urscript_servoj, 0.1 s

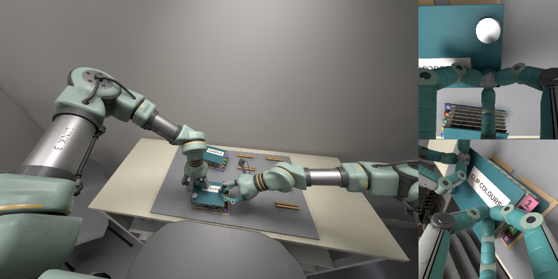R joints 81 40 -113 117 -98 22 -28, 397 -3 88, 0 77 -64, 0 -64 -77, 5, tips 0 -11 147, 9 6 146, -9 5 146. L joints 106 21 -132 114 -106 60 -170, 426 109 82, 0 0 -100, -48 87 0, 18, tips 0 17 132, 15 -9 132, -15 -8 132. Torso joints 368. Base. Camera 109 11 630, 74 11 -67, 15 -99 0
servoj([1.4187, 0.7027, -1.9799, 2.0458, -1.7104, 0.3768, -0.4822]) # right
rq_move(246) # right
set_thumb([0.000, -0.011, 0.147]) # right
set_index([0.009, 0.006, 0.146]) # right
set_middle([-0.009, 0.005, 0.146]) # right
servoj([1.8559, 0.3676, -2.2953, 1.9907, -1.8446, 1.0538, -2.9681]) # left
rq_move(223) # left
set_thumb([0.000, 0.017, 0.132]) # left
set_index([0.015, -0.009, 0.132]) # left
set_middle([-0.015, -0.008, 0.132]) # left
set_torso([0.368])
set_base([0.000, 0.000, 0.0000])

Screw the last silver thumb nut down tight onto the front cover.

servoj([1.4165, 0.7017, -1.9818, 2.0430, -1.7103, 0.3777, -0.4833]) # right
rq_move(238) # right
set_thumb([0.000, -0.010, 0.147]) # right
set_index([0.010, 0.008, 0.148]) # right
set_middle([-0.011, 0.011, 0.148]) # right
servoj([1.8550, 0.3656, -2.2982, 1.9886, -1.8435, 1.0524, -2.9815]) # left
rq_move(249) # left
set_thumb([0.000, 0.012, 0.129]) # left
set_index([0.006, -0.003, 0.126]) # left
set_middle([-0.006, -0.005, 0.127]) # left
